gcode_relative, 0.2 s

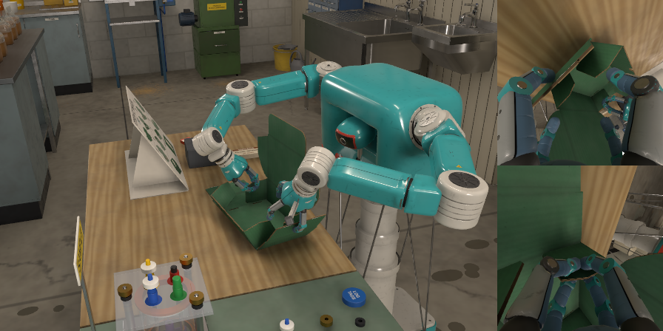R 419 -79 60, -61 8 -79, -57 64 51, 1, tips 0 -7 121, 7 0 122, 0 7 122, -6 0 122. L 445 222 137, 5 -58 -82, 100 8 0, 86, tips 0 50 123, 48 0 123, 0 -50 123, -50 0 123. Base. Camera 911 1197 777, -32 -85 -43, -93 37 -3

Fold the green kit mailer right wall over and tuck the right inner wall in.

T1 G91 G1 X0.0 Y0.0 Z0.0 A0.0 B0.0 C0.0 S0.0
T2 G91 G1 X-1.0 Y44.3 Z0.3 A0.0 B1.1 C1.5 S86.5
T2 M100 (index) 1.3 0.0 0.0
